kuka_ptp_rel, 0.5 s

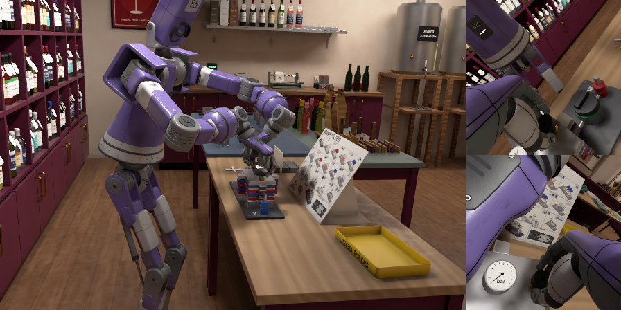R joints 70 35 -76 115 25 -86 76, 463 -68 147, 0 0 -100, 100 -4 0, 30, tips 15 23 124, 23 68 125, 6 69 125, -10 40 66. L joints 92 15 -96 69 111 -100 -128, 410 51 147, 0 0 -100, 100 -4 0, 30, tips 15 -24 124, 24 -70 125, 7 -68 126, -10 -40 66. Torso joints 507. Base. Camera 758 -1631 618, -24 94 -25, 96 26 4

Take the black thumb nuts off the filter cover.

R: PTP_REL {A1 8.57, A2 9.69, A3 -6.97, A4 -5.39, A5 27.27, A6 33.95, A7 -48.40}
R: GRIP(17.7)
R: SET_thumb({thumb_x 0.6, thumb_y 9.3, thumb_z -1.8})
R: SET_index({index_x 0.1, index_y -5.0, index_z -1.3})
R: SET_middle({middle_x -0.1, middle_y -4.9, middle_z -1.8})
R: SET_ring({ring_x 0.0, ring_y 0.0, ring_z -1.7})
L: PTP_REL {A1 -2.59, A2 14.17, A3 3.76, A4 12.70, A5 4.28, A6 22.66, A7 34.65}
L: GRIP(9.4)
L: SET_thumb({thumb_x 1.1, thumb_y -13.7, thumb_z -3.4})
L: SET_index({index_x -0.9, index_y 6.4, index_z -1.4})
L: SET_middle({middle_x -1.0, middle_y 8.7, middle_z -3.1})
L: SET_ring({ring_x 0.0, ring_y -0.4, ring_z -2.9})
